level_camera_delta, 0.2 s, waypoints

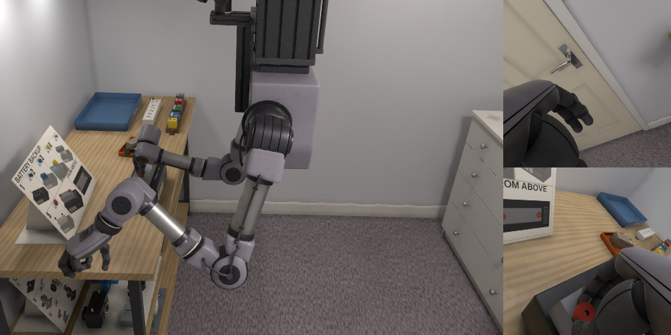R -389 950 1596, 0 100 -1, -46 1 89, 16, tips 15 32 123, 22 63 125, 5 63 124, -12 42 56, -28 39 51. L -368 817 904, 0 100 0, 96 0 27, 60, tips 15 -9 124, 24 -84 125, 5 -84 125, -11 -40 66, -27 -37 59. Base. Camera 1099, 2 50 87, 100 -4 0

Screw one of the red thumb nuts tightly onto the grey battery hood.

R500500501501552500485t502522491i499487495m500488495r500500501l500500501 L500500500500500500501t500500500i500500500m500500500r500500500l500500500 B500500500
